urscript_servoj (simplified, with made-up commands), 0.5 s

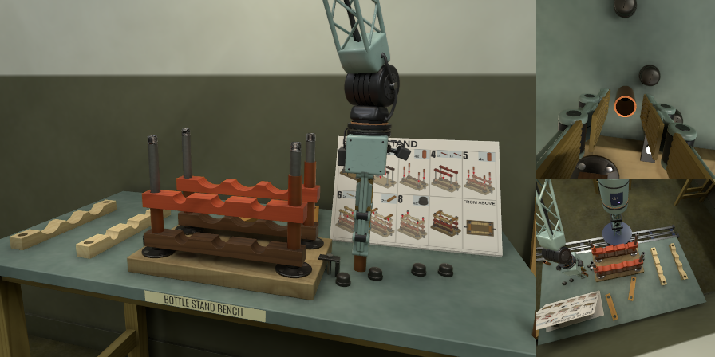R joints 27 60 89 0 31 62, 796 -397 71, 0 1 -100, -100 0 0, 43. Torso joints 238. Base. Camera -90 -447 412, 93 28 -23, 29 -96 0
servoj([0.4800, 1.0497, 1.5556, 0.0068, 0.5433, 1.0824])
rq_move(193)
set_torso([0.238])
set_base([0.000, 0.000, 0.0000])

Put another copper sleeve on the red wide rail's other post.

servoj([0.4802, 1.0627, 1.5588, 0.0085, 0.5183, 1.0807])
rq_move(230)
set_base([0.000, 0.000, -0.0001])
